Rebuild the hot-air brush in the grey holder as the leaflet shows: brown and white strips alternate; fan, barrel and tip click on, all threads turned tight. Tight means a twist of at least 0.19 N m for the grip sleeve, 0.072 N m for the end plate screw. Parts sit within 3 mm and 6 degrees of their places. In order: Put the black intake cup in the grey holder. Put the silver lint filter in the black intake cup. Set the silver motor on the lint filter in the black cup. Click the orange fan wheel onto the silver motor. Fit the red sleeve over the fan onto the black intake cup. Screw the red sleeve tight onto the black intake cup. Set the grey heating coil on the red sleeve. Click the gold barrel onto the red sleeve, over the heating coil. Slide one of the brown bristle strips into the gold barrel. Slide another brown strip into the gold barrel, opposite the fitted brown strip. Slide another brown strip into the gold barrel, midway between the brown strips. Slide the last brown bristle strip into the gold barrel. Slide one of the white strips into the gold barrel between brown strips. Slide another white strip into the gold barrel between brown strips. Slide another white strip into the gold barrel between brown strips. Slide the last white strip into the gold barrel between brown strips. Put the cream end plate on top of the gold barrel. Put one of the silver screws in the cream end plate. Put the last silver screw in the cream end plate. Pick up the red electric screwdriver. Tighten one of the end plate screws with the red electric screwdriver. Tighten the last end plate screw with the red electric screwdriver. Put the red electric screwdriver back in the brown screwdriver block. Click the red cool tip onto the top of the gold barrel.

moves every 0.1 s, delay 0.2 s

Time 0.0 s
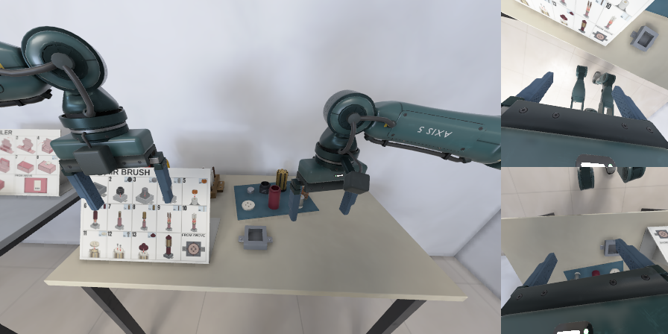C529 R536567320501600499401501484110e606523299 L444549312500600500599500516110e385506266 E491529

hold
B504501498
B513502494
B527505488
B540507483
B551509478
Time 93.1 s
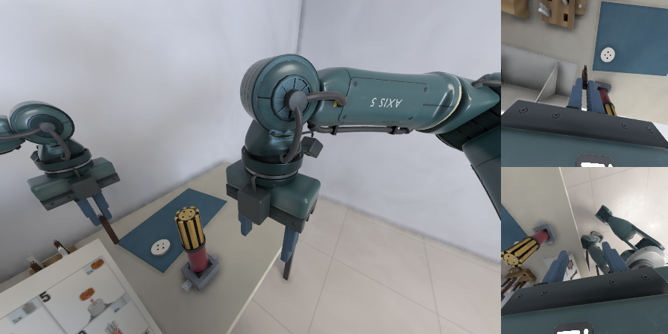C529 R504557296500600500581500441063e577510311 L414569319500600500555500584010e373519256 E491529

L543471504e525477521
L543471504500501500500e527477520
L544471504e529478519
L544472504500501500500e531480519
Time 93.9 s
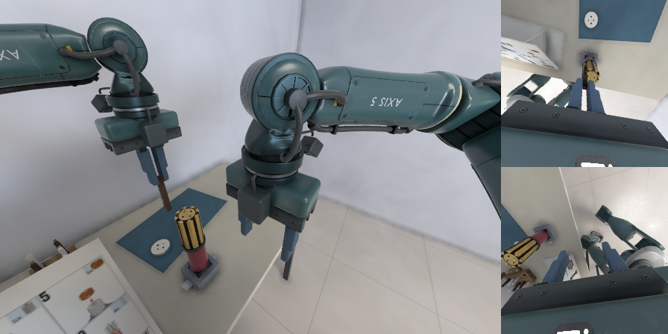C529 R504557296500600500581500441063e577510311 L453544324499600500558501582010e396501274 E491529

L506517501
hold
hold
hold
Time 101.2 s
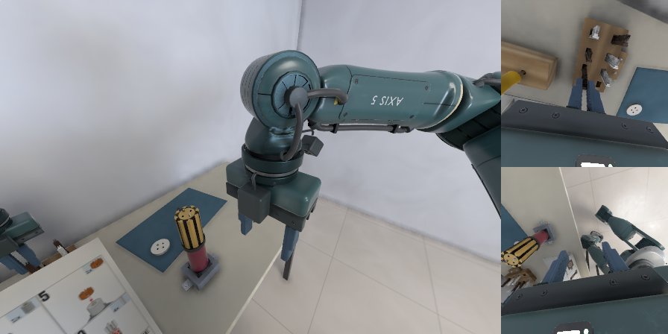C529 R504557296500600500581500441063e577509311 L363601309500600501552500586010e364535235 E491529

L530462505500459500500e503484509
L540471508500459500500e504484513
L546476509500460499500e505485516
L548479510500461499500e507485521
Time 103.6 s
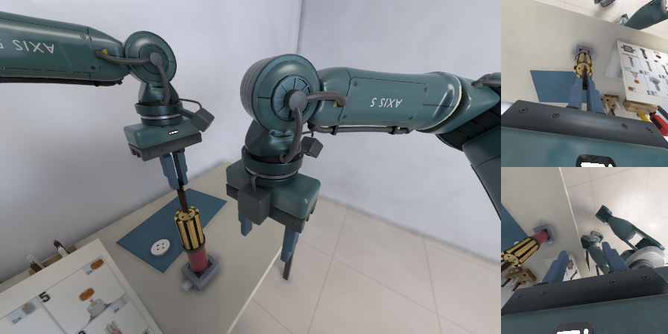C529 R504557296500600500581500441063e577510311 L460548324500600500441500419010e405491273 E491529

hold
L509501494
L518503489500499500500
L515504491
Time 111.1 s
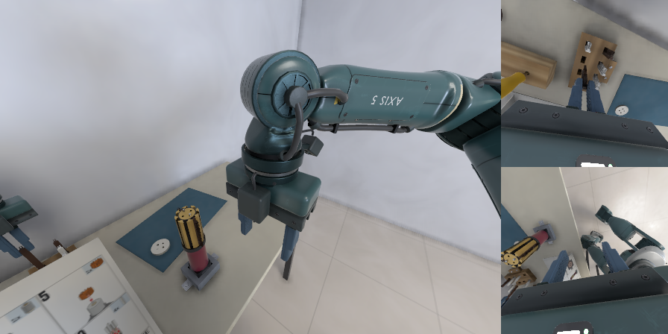C529 R504557296500600500581500441063e578509311 L358593314500600500546499589010e366532239 E491529

L543467501499480500500e504484507
L547472501500480500500e505484509
L548477502500481499500e506485511
L549480503500481499500e508484515
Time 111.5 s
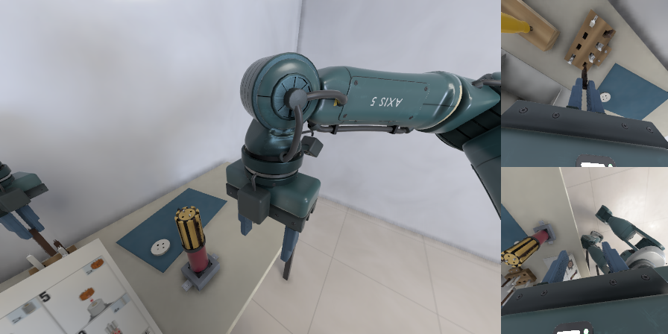C529 R504557296500600500581500441063e577510311 L376575315499600500515500599010e367527241 E491529

L550481502500481499500e510482517
L551481502500481500500
L551480502500480500500
L551480502500480499500
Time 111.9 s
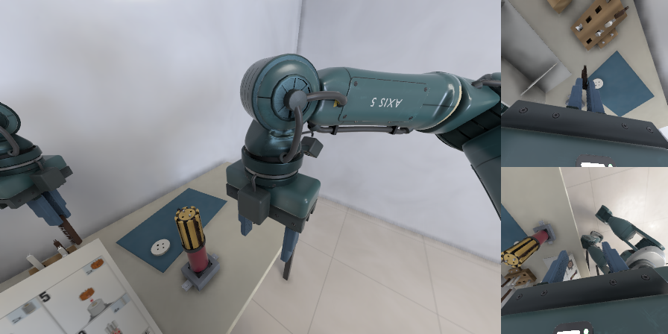C529 R504557296500600500581500441063e577510311 L394567316500600500491500600010e370520247 E491529

L550481502500481499500
L550481503500481499500e523476522
L551481503500481499500e526474521
L551481503500481500500e529475522
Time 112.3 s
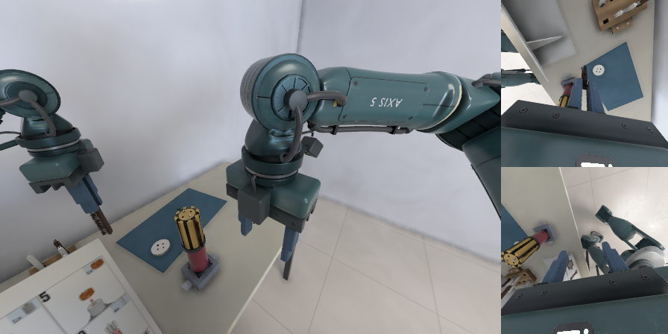C529 R504557296500600500581500441063e577510311 L415558318500600500464500593010e376512256 E491529

L550482503500481500500e531477521
L551486506500480499500e534478522
L551491509500481499500e536481522
L545496510500483500500
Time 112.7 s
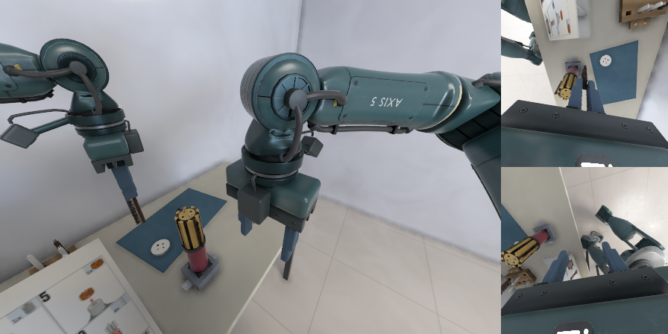C529 R504557296500600500581500441063e577510311 L439549320499600500437500578010e389501265 E491529

L535499510500487500500
L519501506501492499500
L506501502
hold
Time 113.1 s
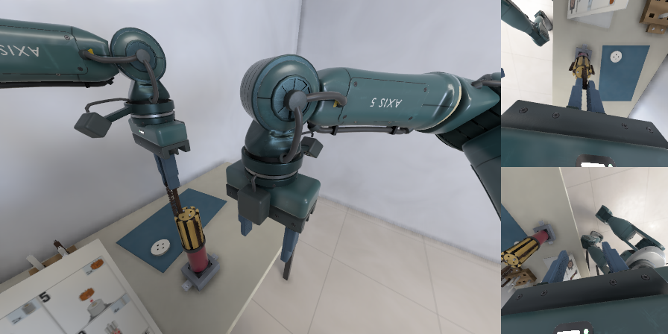C529 R504557296500600500581500441063e577510311 L458547324499600499420500560010e402495274 E491529

hold
L492501492
L485503486
L487505488
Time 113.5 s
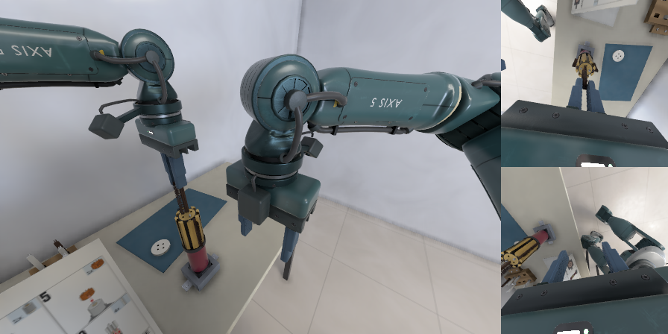C529 R504557296500600500581500441063e577510311 L460547324500600500418500558010e403495274 E491529

L495506495
L500507500
L500507500
hold
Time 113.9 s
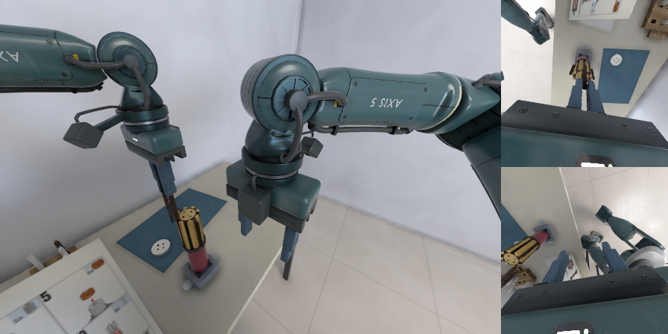C529 R504557296500600500581500441063e578510311 L456549320501600501418500558010e399496271 E491529

L500501500
hold
hold
L500512500
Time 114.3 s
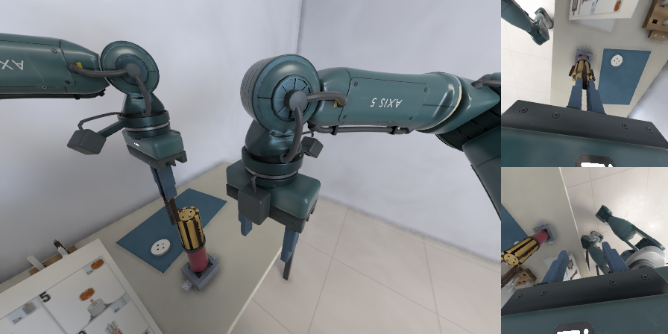C529 R504557296500600500581500441063e578510311 L456551320500600500418500558010e398496271 E491529

L500525500
L500532500
L500530500e499508505
L500528499e500507505
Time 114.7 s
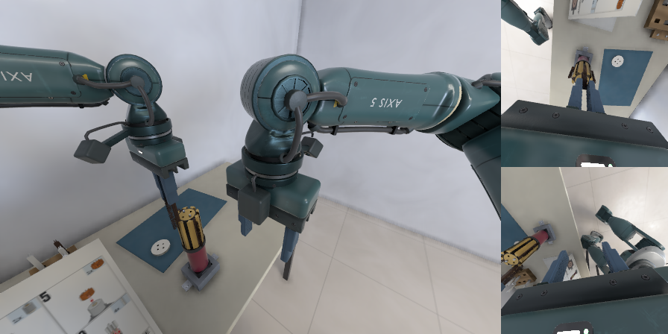C529 R504557296500600500581500441063e577510311 L456554320500600500418500558010e398498273 E491529

L501525499500501500510e499507505
L500516500500500500508e499505504
L500507500e500502502
L500501500500500500500
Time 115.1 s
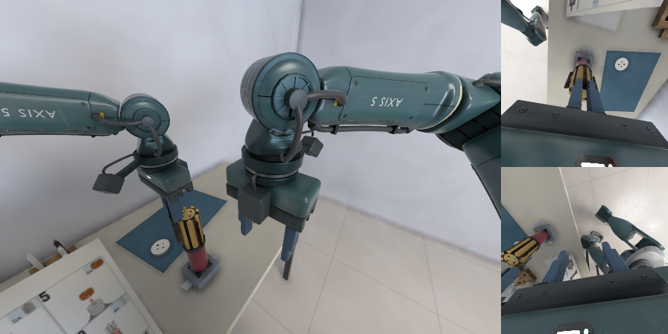C529 R504557296500600500581500441063e577510311 L456568320500600500419500558010e397501275 E491529

L500500500
hold
hold
L500494500
L498489500500501500506
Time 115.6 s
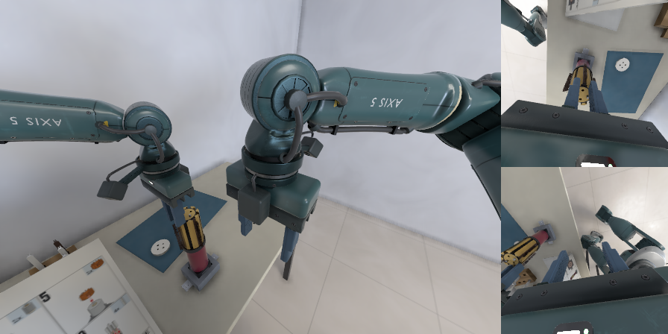C529 R504557296500600500581500441063e577510311 L456570320500600500419500558018e397502275 E491529

L486487502500507500500
L471491504500514500500
L458502506500518500500
L451513506500520500500
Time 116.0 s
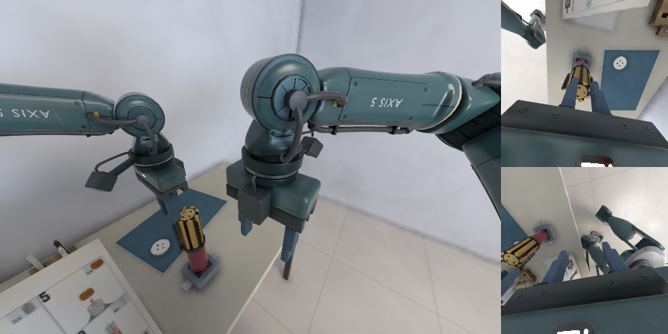C529 R504557296500600500581500441063e577510311 L452565321500600500423500563024e395501274 E491529

L448520506500521500500e472521481
L448521506500522500500e475520481
L448520507500522500500e478520482
L448520507500522500500
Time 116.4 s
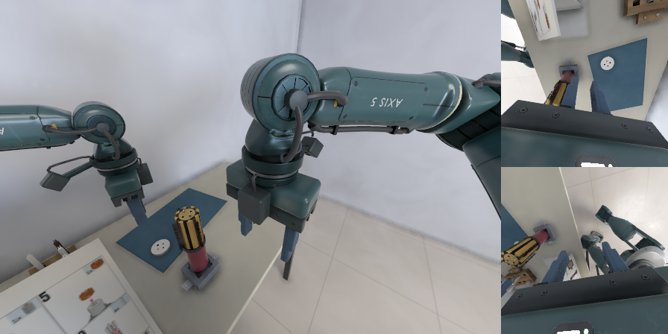C529 R504557296500600500581500441063e578510311 L434570322500600500441500581024e384509267 E491529

L447520507500522500500
L448520507500522501500
L448520507500522501500
L448520506500522500500e491513489
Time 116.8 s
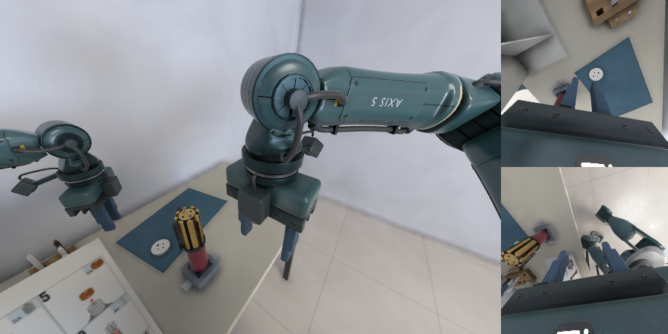C529 R504557296500600500581500441063e578510311 L409579325501600500473500596024e375518259 E491529

L448520506501522500500
L447520507501522500500
L447521507500522501500
L448520507500522501500
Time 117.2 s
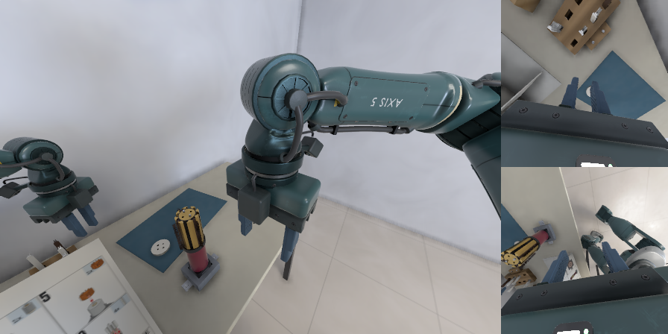C529 R504557296500600500581500441063e577510311 L387588327501600500505500600024e371524255 E491529

L448520507501522500500
L449520507501522500500
L456518506500519501500
L465514505500515501500
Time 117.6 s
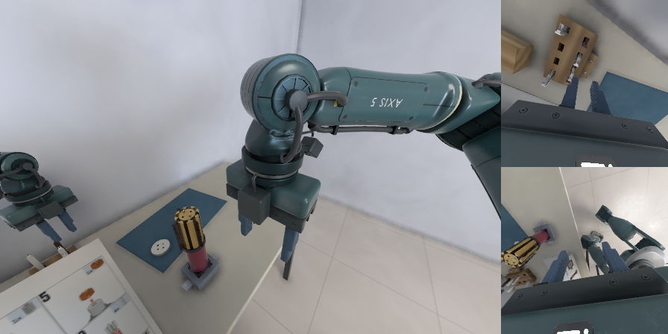C529 R504557296500600500581500441063e577510311 L364597329501600500535500594024e370530255 E491529

L480507504500509500500
L493502502501504500500
hold
L501499500500500501500
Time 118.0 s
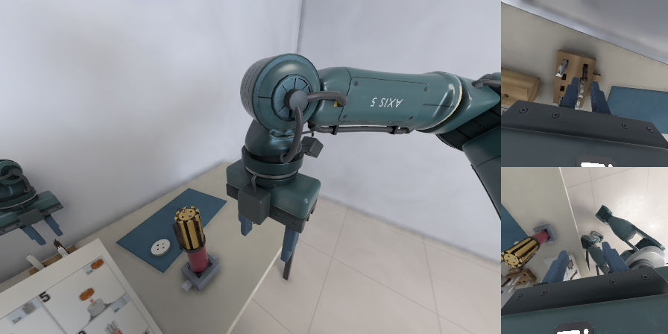C529 R504557296500600500581500441063e578510311 L352602331501600499552500585024e372534259 E491529

hold
L500501501
L500507501e502498502
L500514500
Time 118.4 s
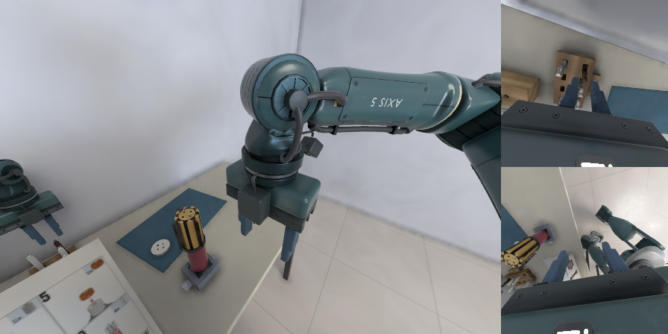C529 R504557296500600500581500441063e577510311 L352601331500600500552500585024e372534259 E491529

L500517500
L500516500
L500510500
hold
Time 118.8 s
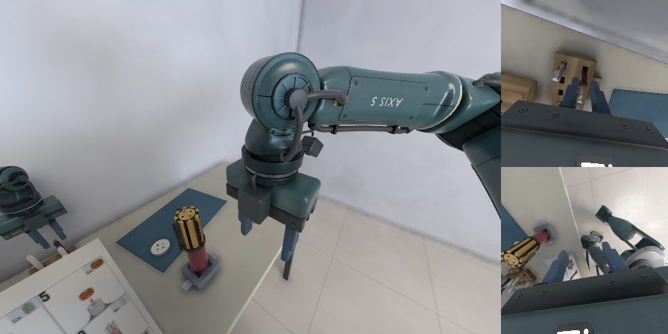C529 R504557296500600500581500441063e577510311 L352607331500600500552500585024e372535260 E491529

hold
L500500500500500500476
hold
hold
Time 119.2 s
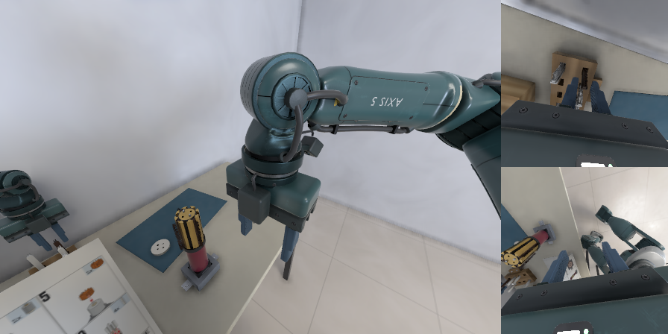C529 R504557296500600500581500441063e577510311 L352608331500600500552500585024e372536261 E491529

hold
hold
hold
L500492500
L500482500
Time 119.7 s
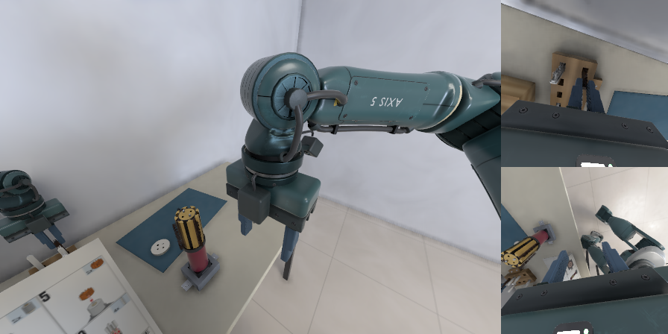C529 R504557296500600500581500441063e577510311 L352609331500600500552500585010e372536261 E491529

L499475500
L501472502500501500500
L508468510500506500500
L517464520500511500500
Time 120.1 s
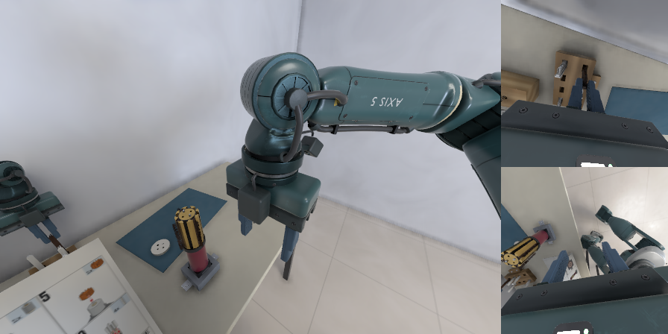C529 R504557296500600500581500441063e577510311 L352601331500600500552500585010e372534260 E491529

L526467527500516500500
L535472528500519500500
L542475518500520500500
L546475506500520500500
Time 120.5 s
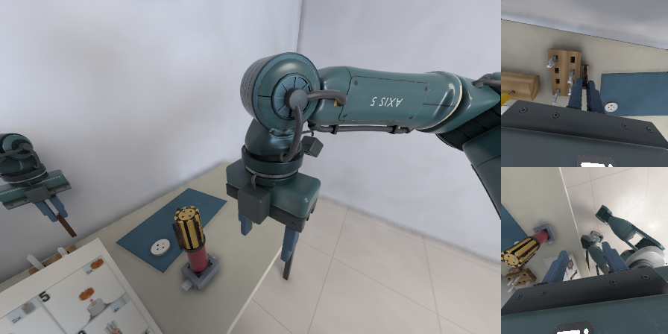C529 R504557296500600500581500441063e577510311 L360587340500600500567500574010e376529265 E491529

L548475495500520500500e500483494
L549475490500520500500e499484492
L549476488500519500500e500485493
L549477488499519499500
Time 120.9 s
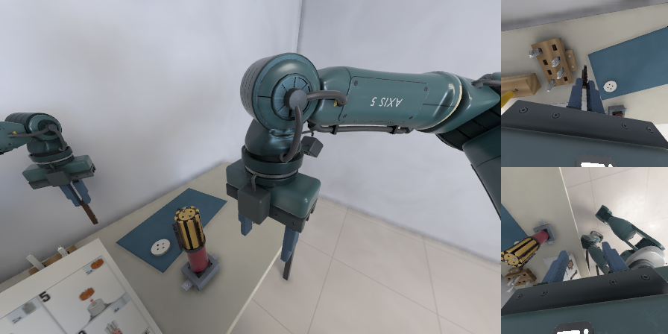C529 R504557296500600500581500441063e577510311 L377578342500600500584500555010e378523267 E491529

L548477488499519499500
L548477488500519500500
L549477488500519500500
L549476488500519499500e511485506
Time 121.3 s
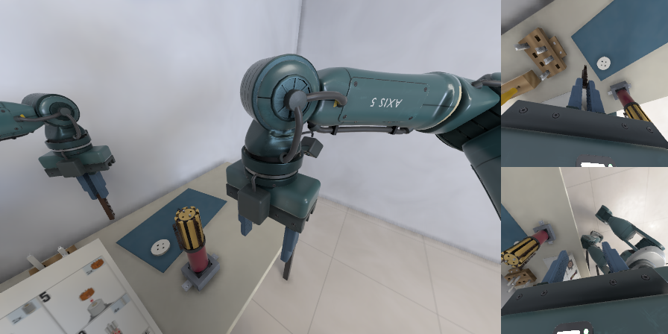C529 R504557296500600500581500441063e577510311 L400567337500600500597500526010e379518265 E491529

L549477488499519499500e514484508
L548477488499519500500e516484510
L548477489500519500500e517485511
L548477489500519500500e519485512
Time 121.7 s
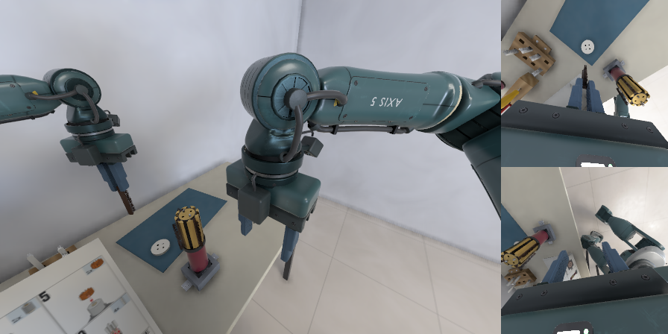C529 R504557296500600500581500441063e577510311 L418558333500600500600500502010e383512267 E491529

L549477489500519500500e521485512
L549477488500520500500e524485513
L549479488499520499500e525486513
L547484489499520499500
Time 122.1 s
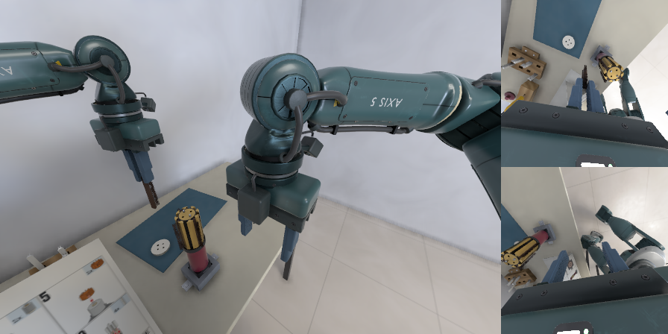C529 R504557296500600500581500441063e577510311 L442547328499600500596501471010e391505272 E491529

L534501492500518500500
L519518495500514500500
L507517498500508499500
L502507500
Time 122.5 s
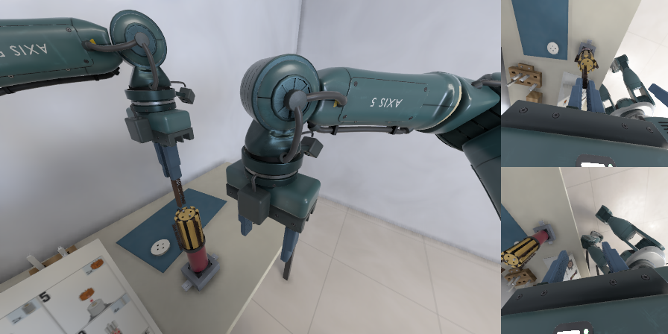C529 R504557296500600500581500441063e577510311 L458544325499600500584501446010e400501278 E491529

hold
hold
L504501507
L507502513
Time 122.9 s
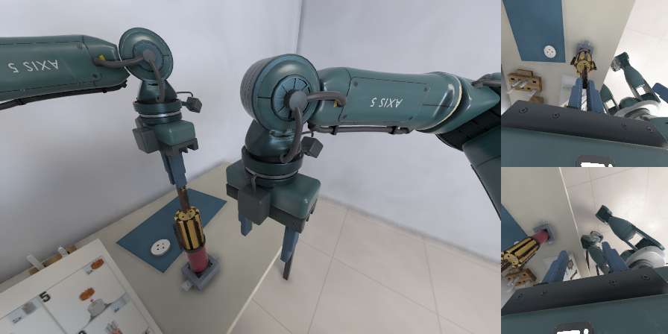C529 R504557296500600500581500441063e577510311 L460547324500600500581500442010e400503279 E491529

L509503516
L508503514
L505504508
L502506503
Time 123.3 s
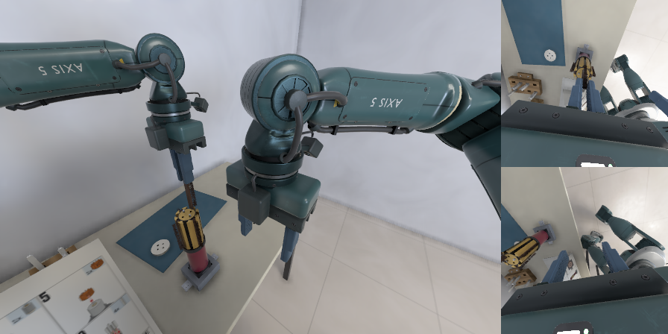C529 R504557296500600500581500441063e577510311 L462548329500600500581500442010e404504282 E491529

L500507500
L500507500
hold
hold
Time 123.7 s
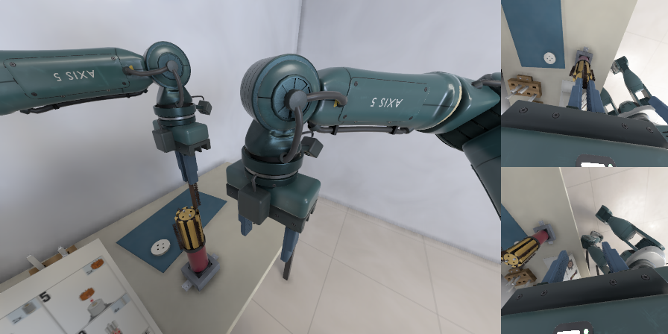C529 R504557296500600500581500441063e577510311 L463550331500600501582500442010e405505284 E491529

hold
L499500499
L499494498
L496488495e499492494
L493485490
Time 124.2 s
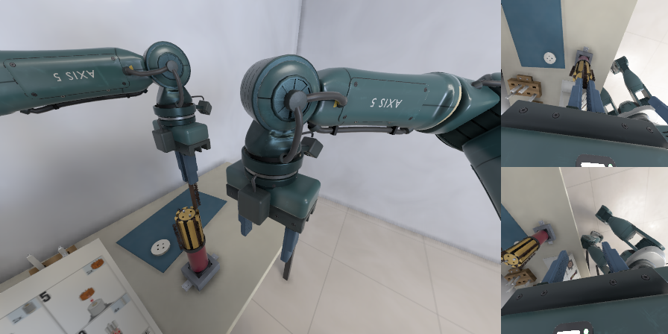C529 R504557296500600500581500441063e577510311 L463549331500600500582500442010e405505284 E491529

L491493486
L492503486
L495505491
L498502496
